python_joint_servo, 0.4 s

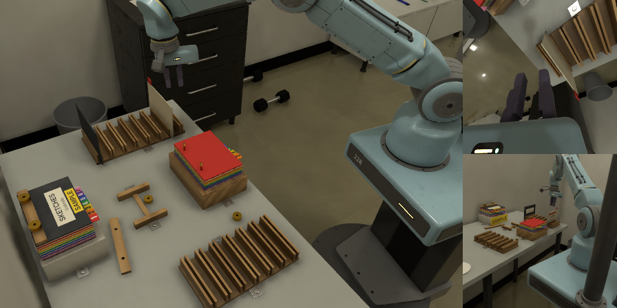R joints 30 55 -15 63 -7 85 33, 578 -366 936, -5 14 -99, 97 -24 -8, 19. Torso joints 518. Base. Camera 806 508 1507, -32 -67 -67, -92 39 5
arm.servo_j([0.516, 0.956, -0.268, 1.094, -0.121, 1.489, 0.576])
arm.gripper.move(0.019)
torso.move(0.518)
base.move(0.000, 0.000, 0.000)

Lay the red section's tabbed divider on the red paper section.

arm.servo_j([0.456, 0.931, -0.295, 1.131, -0.195, 1.147, 0.474])
